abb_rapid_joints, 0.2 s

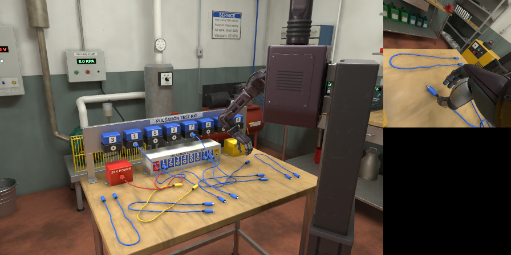R joints 70 54 -124 66 -79 78 14, 328 -430 891, -1 -13 -99, -100 1 1, 28, tips 13 19 104, 18 60 105, 3 60 105, -11 60 102, -23 62 92. Torso joints 835. Base. Camera -100 861 1414, 48 -83 -28, -87 -50 0
MoveAbsJ [70.1,54.1,-123.5,66.4,-78.6,78.2,13.7], vmax, fine, tool0;
g_MoveTo 28.3;
Set_thumb [12.6,19.0,104.1];
Set_index [17.6,59.6,105.2];
Set_middle [3.2,60.1,104.9];
Set_ring [-10.7,59.8,102.1];
Set_little [-22.9,61.6,91.8];
Set_torso [835.1];
Set_base [0.0,0.0,0.0];

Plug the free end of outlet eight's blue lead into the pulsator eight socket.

MoveAbsJ [64.7,51.5,-121.3,54.8,-71.6,80.3,9.7], vmax, fine, tool0;
g_MoveTo 28.1;
Set_thumb [12.6,19.1,104.1];
Set_index [17.7,59.4,105.2];
Set_middle [3.2,60.0,104.8];
Set_little [-23.3,61.8,91.3];
